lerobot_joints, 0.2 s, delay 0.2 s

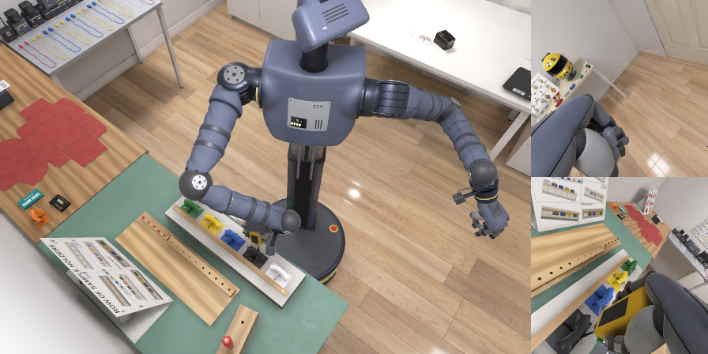R joints 76 13 -120 98 -98 100 16, 360 -135 207, -4 -8 -100, -24 -97 8, 35, tips 12 17 124, 22 67 126, 4 68 126, -13 67 122, -28 87 110. L joints -44 42 53 125 40 -75 36, 299 567 343, 1 0 -100, -75 -67 0, 0, tips 21 -44 80, 18 -47 124, 6 -44 74, -10 -40 66, -22 -38 60. Torso joints 941. Base. Camera 897 37 1444, -53 -12 -84, -17 98 -3
{"right_j1.pos": 75.9, "right_j2.pos": 13.1, "right_j3.pos": -120.2, "right_j4.pos": 98.5, "right_j5.pos": -97.9, "right_j6.pos": 100.0, "right_j7.pos": 15.8, "right_grip.pos": 37, "right_thumb_x.pos": 12.4, "right_thumb_y.pos": 17.3, "right_thumb_z.pos": 123.8, "right_index_x.pos": 21.8, "right_index_y.pos": 67.1, "right_index_z.pos": 125.5, "right_middle_x.pos": 4.0, "right_middle_y.pos": 68.3, "right_middle_z.pos": 125.8, "right_ring_x.pos": -12.8, "right_ring_y.pos": 66.7, "right_ring_z.pos": 121.9, "right_little_x.pos": -27.8, "right_little_y.pos": 86.6, "right_little_z.pos": 110.0, "left_j1.pos": -44.3, "left_j2.pos": 41.9, "left_j3.pos": 52.5, "left_j4.pos": 124.8, "left_j5.pos": 40.1, "left_j6.pos": -74.7, "left_j7.pos": 35.6, "left_grip.pos": 0, "left_thumb_x.pos": 20.8, "left_thumb_y.pos": -44.1, "left_thumb_z.pos": 80.3, "left_index_x.pos": 17.6, "left_index_y.pos": -46.8, "left_index_z.pos": 124.2, "left_middle_x.pos": 6.1, "left_middle_y.pos": -43.6, "left_middle_z.pos": 74.5, "left_ring_x.pos": -9.5, "left_ring_y.pos": -40.4, "left_ring_z.pos": 66.3, "left_little_x.pos": -22.4, "left_little_y.pos": -38.5, "left_little_z.pos": 59.8, "t1.pos": 940.8, "forward.pos": 0.0, "left.pos": 0.0, "turn_left.pos": 0.0}

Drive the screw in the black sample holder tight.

{"right_j1.pos": 74.6, "right_j2.pos": 12.7, "right_j3.pos": -121.1, "right_j4.pos": 96.8, "right_j5.pos": -99.1, "right_j6.pos": 98.6, "right_j7.pos": 15.4, "right_grip.pos": 21, "right_thumb_x.pos": 19.4, "right_thumb_y.pos": 62.2, "right_thumb_z.pos": 106.8, "right_index_x.pos": 19.8, "right_index_y.pos": 43.5, "right_index_z.pos": 116.5, "right_middle_x.pos": 4.7, "right_middle_y.pos": 53.5, "right_middle_z.pos": 120.5, "right_ring_x.pos": -12.0, "right_ring_y.pos": 60.0, "right_ring_z.pos": 119.7, "right_little_x.pos": -27.8, "right_little_y.pos": 87.1, "right_little_z.pos": 110.0, "left_j1.pos": -44.1, "left_j2.pos": 42.4, "left_j3.pos": 52.2, "left_j4.pos": 124.7, "left_j5.pos": 40.0, "left_j6.pos": -75.0, "left_j7.pos": 36.0, "left_grip.pos": 0, "left_thumb_x.pos": 21.6, "left_thumb_y.pos": -44.4, "left_thumb_z.pos": 80.4, "left_index_x.pos": 16.9, "left_index_y.pos": -48.6, "left_index_z.pos": 125.2, "left_middle_x.pos": 6.0, "left_middle_y.pos": -43.2, "left_middle_z.pos": 74.0, "left_ring_x.pos": -9.7, "left_ring_y.pos": -39.8, "left_ring_z.pos": 66.7, "left_little_x.pos": -22.5, "left_little_y.pos": -38.9, "left_little_z.pos": 60.3, "t1.pos": 939.8, "forward.pos": 0.0, "left.pos": 0.0, "turn_left.pos": 0.0}
